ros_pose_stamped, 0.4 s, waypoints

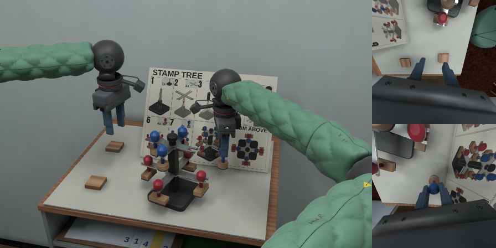R 899 -104 107, 0 0 -100, 91 42 0, 25. L 784 187 189, 0 0 -100, -100 9 0, 43. Camera -49 -377 726, 81 34 -48, 38 -93 -1
right_pose: {position: {x: 0.8985, y: -0.1044, z: 0.1071}, orientation: {x: 0.539, y: 0.843, z: 0.000, w: 0.002}}
right_gripper: {position: 0.0251}
left_pose: {position: {x: 0.7841, y: 0.1866, z: 0.1894}, orientation: {x: -0.674, y: 0.739, z: -0.002, w: 0.001}}
left_gripper: {position: 0.0431}

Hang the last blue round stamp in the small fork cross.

right_pose: {position: {x: 0.8129, y: -0.1299, z: 0.1840}, orientation: {x: 0.539, y: 0.842, z: -0.001, w: 0.001}}
right_gripper: {position: 0.0002}
left_pose: {position: {x: 0.7834, y: 0.1863, z: 0.1900}, orientation: {x: -0.674, y: 0.738, z: -0.002, w: 0.002}}
